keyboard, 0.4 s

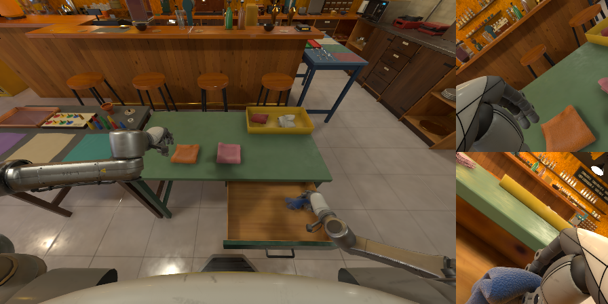R 386 753 309, 1 92 39, 1 -39 92, 9, tips 16 35 135, 25 60 135, 6 60 135, -11 56 132. L -254 483 429, 1 98 18, -1 18 -98, 42, tips 14 -22 134, 25 -79 135, 7 -80 135, -11 -80 131. Base. Head 0 50. Camera 1516, 0 77 64, 100 0 0

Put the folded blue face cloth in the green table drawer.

R> f19 s19 k5 x9 middle 0 -1 0 ring 0 -1 0
